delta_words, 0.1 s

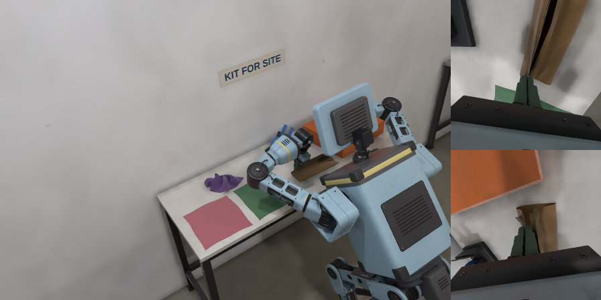R 401 1143 1555, -12 97 21, 49 24 -84, 2. L 221 1143 1453, -14 97 22, 47 26 -85, 1. Base. Camera 1213, -7 56 82, 99 13 0

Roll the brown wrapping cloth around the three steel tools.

R right 10 down 4 near 18 tipaway 2 tipleft 1 open 3 L right 9 down 4 near 18 tipaway 3 tipleft 1 close 1 B500500500
